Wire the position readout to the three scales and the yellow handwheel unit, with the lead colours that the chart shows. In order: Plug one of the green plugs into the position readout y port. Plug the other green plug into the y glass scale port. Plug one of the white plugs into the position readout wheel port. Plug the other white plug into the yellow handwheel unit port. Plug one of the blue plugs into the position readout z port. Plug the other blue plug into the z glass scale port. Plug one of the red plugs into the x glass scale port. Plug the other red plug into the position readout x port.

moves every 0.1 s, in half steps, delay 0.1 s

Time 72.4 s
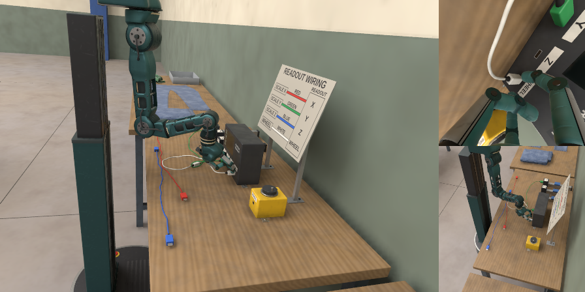C521 R518636540564575514573434516039t500529606i524514653m476514653e430598550

R469494491498544498500
R467506491498552498500
R467508491500554498500
R468508489500554498500
R468506489500554498500
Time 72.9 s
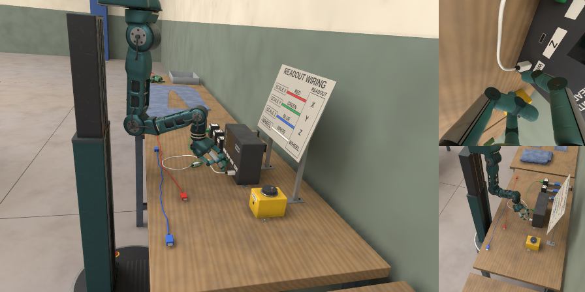C521 R509636537566574485572432484039t500529606i524514653m476514653e419598552

R468506489500556500500
R470506489500556500500
R470508489500554500500
R470508489500554498500
R470508487498556498500
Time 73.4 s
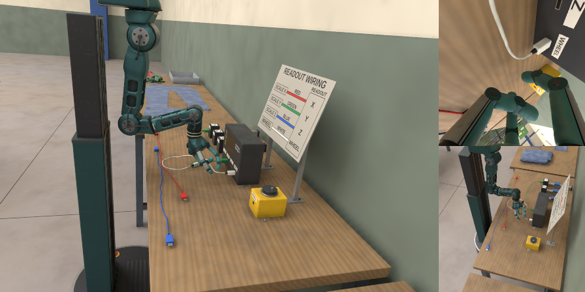C521 R500637533551573455555432452039t500529606i524514653m476514653e416597550

R470506487498554500500
R472506488500552500500
R472506488500550500500
R475506490500544500500
R481504492500536500500
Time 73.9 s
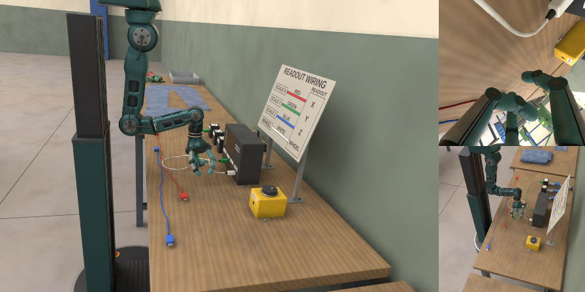C521 R492639530525572435526431433039t500529606i524514653m476514653e418598549

R487502495500524500500
R493502496500514500500
hold
R500500500500502500500
hold
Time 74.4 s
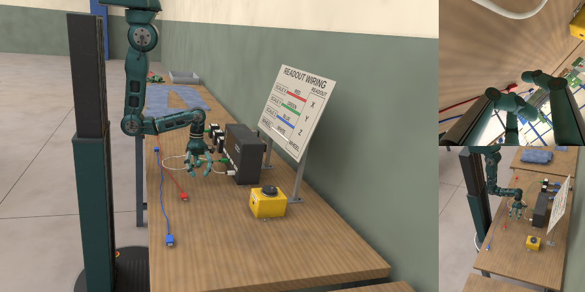C521 R489640529514572432515431429039t500529606i524514653m476514653e419598550

hold
B499500500
B490500500
B475500500
B461500500
B454500500
